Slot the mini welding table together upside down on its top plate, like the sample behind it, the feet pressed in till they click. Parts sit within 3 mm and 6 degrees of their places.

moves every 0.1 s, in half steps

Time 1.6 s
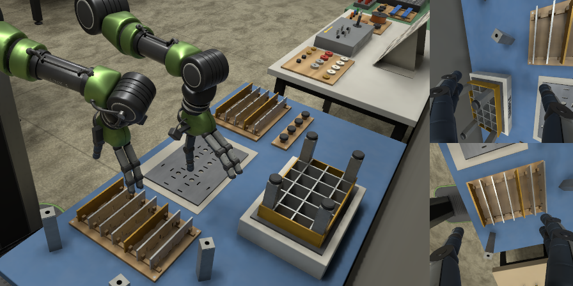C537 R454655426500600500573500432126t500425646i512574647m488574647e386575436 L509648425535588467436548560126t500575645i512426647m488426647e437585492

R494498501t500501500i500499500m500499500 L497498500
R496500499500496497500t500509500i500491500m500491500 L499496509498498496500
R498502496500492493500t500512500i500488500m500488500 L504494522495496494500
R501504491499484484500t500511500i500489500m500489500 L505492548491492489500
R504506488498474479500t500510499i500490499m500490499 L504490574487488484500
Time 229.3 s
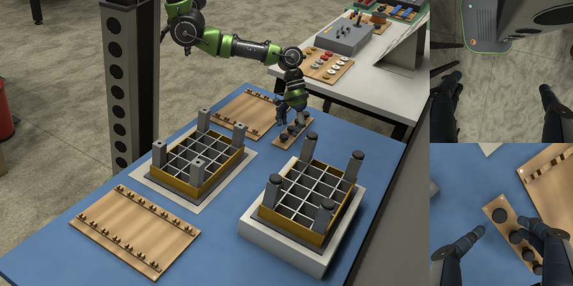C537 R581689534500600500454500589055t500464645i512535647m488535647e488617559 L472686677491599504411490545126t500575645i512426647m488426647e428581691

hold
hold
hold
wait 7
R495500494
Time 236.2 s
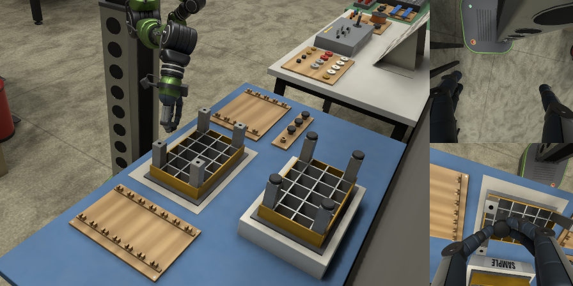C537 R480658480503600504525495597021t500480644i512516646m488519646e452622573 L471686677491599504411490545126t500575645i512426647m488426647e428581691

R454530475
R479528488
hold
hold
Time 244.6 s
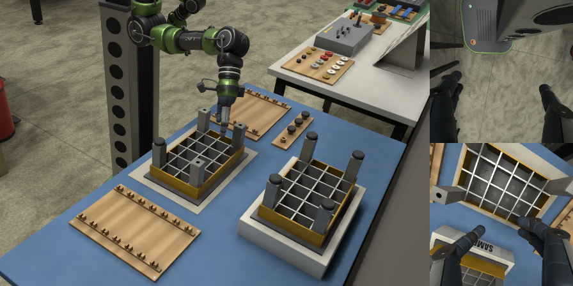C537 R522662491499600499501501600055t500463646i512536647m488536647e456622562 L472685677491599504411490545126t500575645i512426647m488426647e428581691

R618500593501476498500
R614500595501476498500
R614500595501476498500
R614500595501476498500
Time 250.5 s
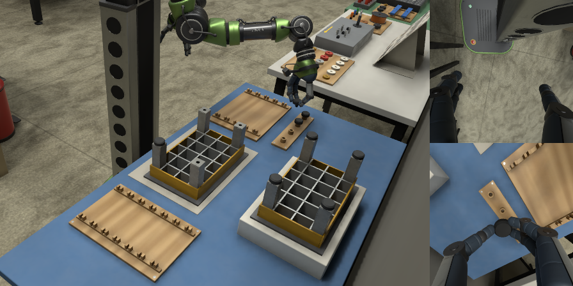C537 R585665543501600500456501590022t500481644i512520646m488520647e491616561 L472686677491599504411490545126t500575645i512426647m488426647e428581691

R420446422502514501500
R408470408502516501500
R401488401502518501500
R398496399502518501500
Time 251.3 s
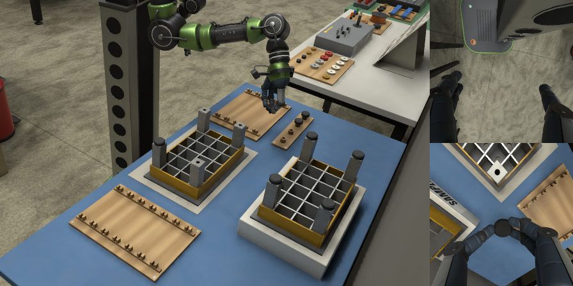C537 R556658513500600502473498596022t500481644i512520646m488520647e472621557 L472686677491599504411490545126t500575645i512426647m488426647e428581691

R398498399500518500500
R398500399500518500500
R398500399500518500500
R398500399500518500500
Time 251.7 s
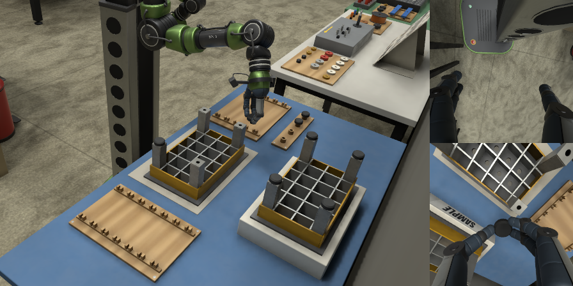C537 R539658497501600503483497598022t500481644i512520646m488520647e465622557 L472686677491599504411490545126t500575645i512426647m488426647e428581691

R398498399500518503500
R398498399500518503500
R398498399500518503500
R398500399500518500500
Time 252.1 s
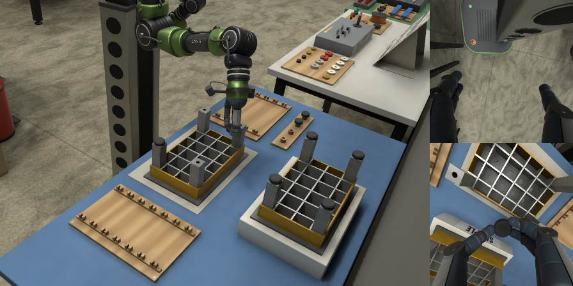C537 R523658480500600504493496600022t500481644i512520646m488520647e463622556 L472686677491599504411490545126t500575645i512426647m488426647e428581691

R399500400500518500500
R403502402500518500500
R417512417499514502500
R434522437499512502500
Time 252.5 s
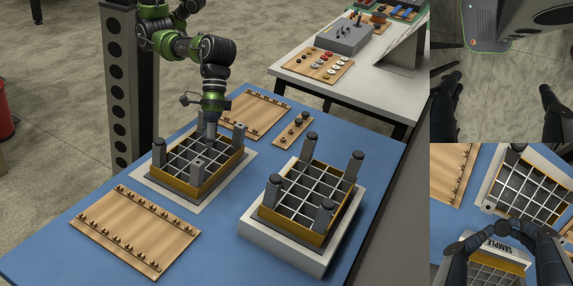C537 R507658464501600504502496600022t500481644i512520646m488520647e463621551 L471685677491599504411490545126t500575645i512426647m488426647e428581691

R462528464
R483524483
Rt500525489
R500506500
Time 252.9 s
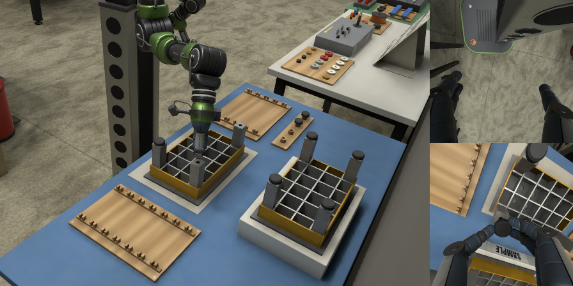C537 R503662460501600504505496600022t500481644i512520646m488520647e463621550 L471685677491599504411490545126t500575645i512426647m488426647e428581691

R499502502
hold
hold
hold
hold
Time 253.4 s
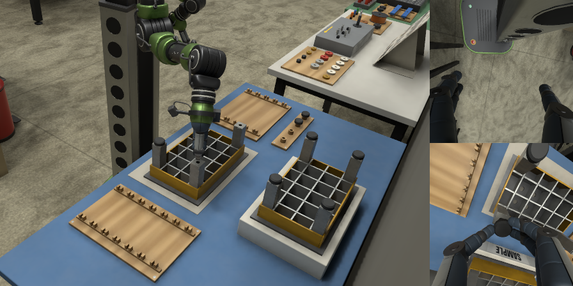C537 R502663460501600504505496600022t500481644i512519646m488520647e463621550 L472685677491599504411490545126t500575645i512426647m488426647e428581691

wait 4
R501508498502500501500
R501514498503500502500
R501518498
R501516498
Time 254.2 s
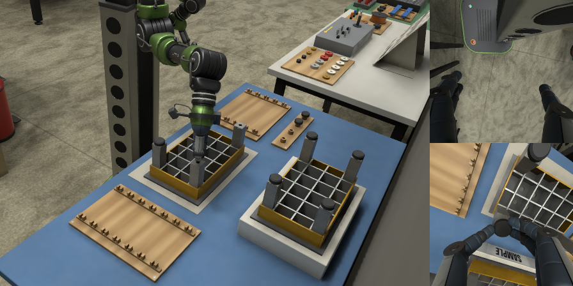C537 R502665459500600505505495600022t500481644i512519646m488520647e464621549 L471685677491599504411490545126t500575645i512426647m488426647e428581691

R500514500
R500514500
R499514502
R499514502
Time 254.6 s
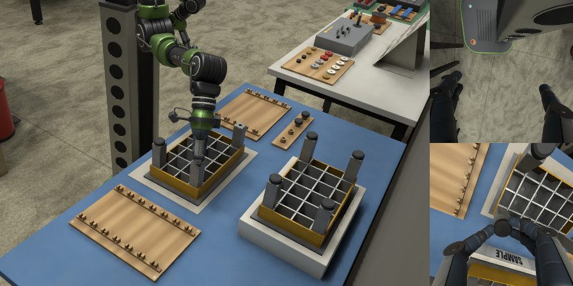C537 R502667459499600505505495600022t500481644i512519646m488520647e464621549 L471685677491599504411490545126t500575645i512426647m488426647e428581691

hold
hold
Rm500475489
hold
hold
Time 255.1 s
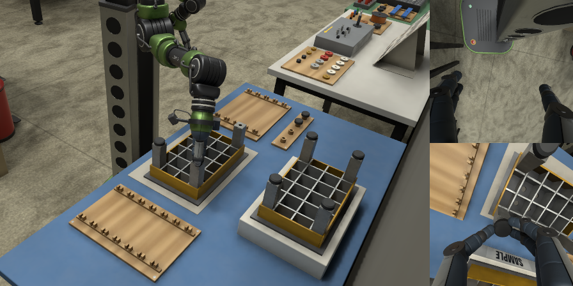C537 R502668459500600505505495600022t500481645i512519646m488520647e463621549 L471685677491599504411490545126t500575645i512426647m488426647e428581691

hold
hold
R503498502
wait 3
R500502503t500519492i500483493m500481492
R499504502t500507498i500494498m500493498
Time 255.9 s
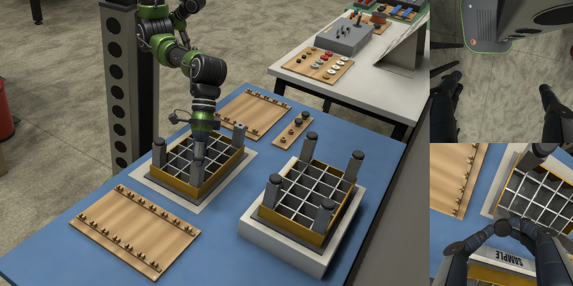C537 R503668459500600505505495600022t500481645i512519646m488520647e463621549 L471685677491599504411490545126t500575645i512426647m488426647e428581691

Rt500499500i500501500m500501500
R500498500499500502500t500498500i500502500m500502500
R500484500493500500500t500497500i500503500m500503500
R500474500488500499500t500497500i500504500m500504500
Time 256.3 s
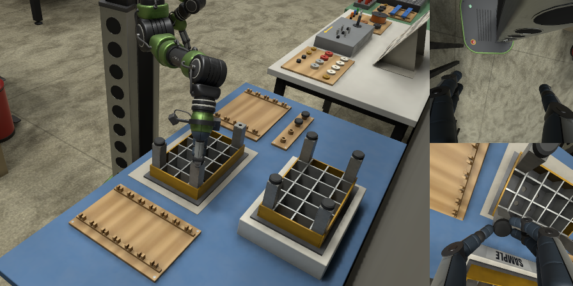C537 R503668459499600504505496600027t500478645i512522647m488523647e463621550 L471685677491599504411490545126t500575645i512426647m488426647e428581691

R499474502t500494500i500506500m500505500
Ri500504500m500503500
hold
hold
